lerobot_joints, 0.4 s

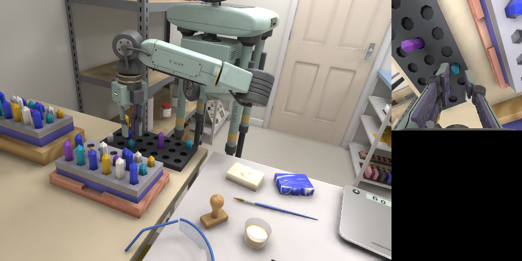R joints -55 106 67 116 65 102 45, 616 -47 982, 1 0 -100, 93 -37 0, 25. Torso joints 602. Base. Camera 1185 398 1370, -82 -34 -47, -42 90 9
{"j1.pos": -54.9, "j2.pos": 106.4, "j3.pos": 67.1, "j4.pos": 115.7, "j5.pos": 65.1, "j6.pos": 102.4, "j7.pos": 45.1, "grip.pos": 20, "t1.pos": 602.3, "forward.pos": 0.0, "left.pos": 0.0, "turn_left.pos": 0.0}

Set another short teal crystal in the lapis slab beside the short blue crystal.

{"j1.pos": -54.8, "j2.pos": 105.3, "j3.pos": 67.5, "j4.pos": 117.1, "j5.pos": 65.5, "j6.pos": 102.1, "j7.pos": 46.7, "grip.pos": 20, "t1.pos": 602.3, "forward.pos": -0.1, "left.pos": 0.0, "turn_left.pos": 0.0}
